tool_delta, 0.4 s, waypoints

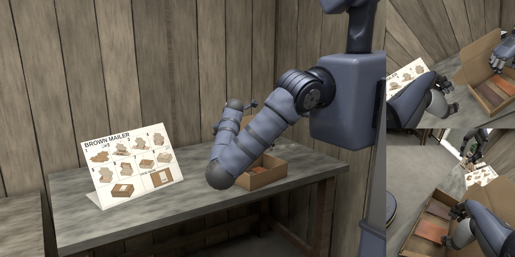R 322 580 1494, -2 100 -3, -90 -3 -43, 49, tips 15 15 124, 21 81 126, 4 77 126, -12 77 121, -27 79 109. L 134 469 1325, 16 96 21, 46 11 -88, 30, tips 15 -25 124, 21 -69 125, 4 -70 125, -12 -70 122, -27 -72 109. Base. Camera 1522, -1 30 96, 100 4 0

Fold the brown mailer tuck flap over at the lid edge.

R496494455492504531483t500507500i500488500m500492500r500493500l499494500 L500500500t500500500i500500500m500500500r500500500l500500500 B500500500
